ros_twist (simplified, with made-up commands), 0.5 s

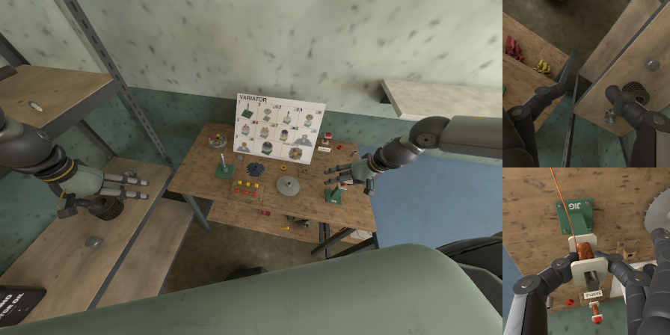R 410 -447 955, 21 8 -97, 35 92 15, 11, tips 0 -15 143, 23 78 145, 0 14 146, -23 78 145. L 403 349 1077, 1 0 -100, -15 99 0, 44, tips 0 32 145, 23 -103 129, 0 -30 146, -23 -103 129. Base. Head -10 53. Camera 125 -12 1517, 60 -11 -80, -18 -98 0

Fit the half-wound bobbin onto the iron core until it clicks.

right_twist: {linear: {x: -0.005, y: 0.000, z: -0.019}, angular: {x: 0.00, y: 0.00, z: 0.00}}
right_gripper: {position: 0.000}
right_thumb: {thumb_x: 0.000, thumb_y: 0.002, thumb_z: -0.004}
right_index: {index_x: 0.000, index_y: 0.000, index_z: 0.000}
right_middle: {middle_x: 0.000, middle_y: 0.000, middle_z: 0.004}
right_ring: {ring_x: 0.000, ring_y: 0.000, ring_z: 0.000}
left_twist: {linear: {x: 0.001, y: 0.001, z: -0.001}, angular: {x: 0.00, y: 0.00, z: 0.00}}
left_gripper: {position: 0.044}
left_thumb: {thumb_x: 0.000, thumb_y: 0.000, thumb_z: 0.000}
left_index: {index_x: 0.000, index_y: 0.000, index_z: 0.000}
left_middle: {middle_x: 0.000, middle_y: 0.000, middle_z: 0.000}
left_ring: {ring_x: 0.000, ring_y: 0.000, ring_z: 0.000}
cmd_vel: {linear: {x: 0.000, y: 0.000}, angular: {z: 0.000}}
head: {pan: 0.00, tilt: 0.00}
